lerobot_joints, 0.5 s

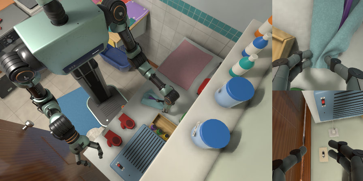R joints -4 12 137 7 -83 -81, 511 -260 1211, 77 0 -64, 0 100 0, 45, tips 0 -32 145, 12 31 146, -12 30 146. L joints 20 6 64 5 -84 -56, 518 285 899, 0 0 -100, -59 81 0, 26, tips 0 23 145, 12 -20 147, -12 -21 147. Torso joints 938. Base. Camera 617 -85 2033, -28 24 -93, 65 76 0
{"right_j1.pos": -3.8, "right_j2.pos": 11.9, "right_j3.pos": 137.1, "right_j4.pos": 7.1, "right_j5.pos": -82.7, "right_j6.pos": -81.2, "right_grip.pos": 36, "right_thumb_x.pos": 0.0, "right_thumb_y.pos": -32.0, "right_thumb_z.pos": 145.2, "right_index_x.pos": 11.5, "right_index_y.pos": 30.6, "right_index_z.pos": 146.5, "right_middle_x.pos": -11.5, "right_middle_y.pos": 30.1, "right_middle_z.pos": 146.4, "left_j1.pos": 19.8, "left_j2.pos": 5.6, "left_j3.pos": 63.9, "left_j4.pos": 5.2, "left_j5.pos": -83.9, "left_j6.pos": -56.3, "left_grip.pos": 21, "left_thumb_x.pos": 0.0, "left_thumb_y.pos": 22.8, "left_thumb_z.pos": 145.2, "left_index_x.pos": 11.5, "left_index_y.pos": -20.5, "left_index_z.pos": 146.6, "left_middle_x.pos": -11.5, "left_middle_y.pos": -20.8, "left_middle_z.pos": 146.6, "t1.pos": 938.4, "forward.pos": 0.0, "left.pos": 0.0, "turn_left.pos": 0.0}

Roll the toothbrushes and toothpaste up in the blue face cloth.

{"right_j1.pos": -3.8, "right_j2.pos": 11.9, "right_j3.pos": 137.1, "right_j4.pos": 7.1, "right_j5.pos": -82.7, "right_j6.pos": -81.2, "right_grip.pos": 36, "right_thumb_x.pos": 0.0, "right_thumb_y.pos": -32.1, "right_thumb_z.pos": 145.2, "right_index_x.pos": 11.5, "right_index_y.pos": 31.0, "right_index_z.pos": 146.8, "right_middle_x.pos": -11.5, "right_middle_y.pos": 31.1, "right_middle_z.pos": 146.1, "left_j1.pos": 19.8, "left_j2.pos": 5.5, "left_j3.pos": 64.3, "left_j4.pos": 5.2, "left_j5.pos": -84.3, "left_j6.pos": -56.2, "left_grip.pos": 26, "left_thumb_x.pos": 0.0, "left_thumb_y.pos": 25.5, "left_thumb_z.pos": 145.4, "left_index_x.pos": 11.5, "left_index_y.pos": -24.4, "left_index_z.pos": 146.6, "left_middle_x.pos": -11.5, "left_middle_y.pos": -24.8, "left_middle_z.pos": 146.4, "t1.pos": 938.4, "forward.pos": -0.1, "left.pos": 0.2, "turn_left.pos": 0.0}
